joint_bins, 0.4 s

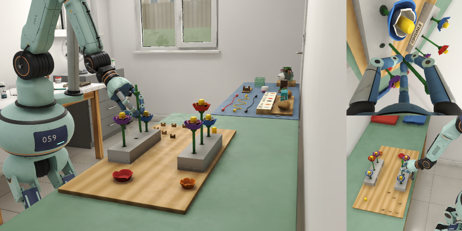R joints -17 15 138 19 -31 -9, 473 115 143, 74 8 -67, 66 4 75, 7, tips 0 -13 145, 10 4 146, -10 5 146. Torso joints 255. Base. Camera 1316 -598 406, -67 70 -25, 73 68 -3

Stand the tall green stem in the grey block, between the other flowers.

136 128 126 122 138 127 0 128 128 128 127 129 128 128 128 128 128 128 128 128
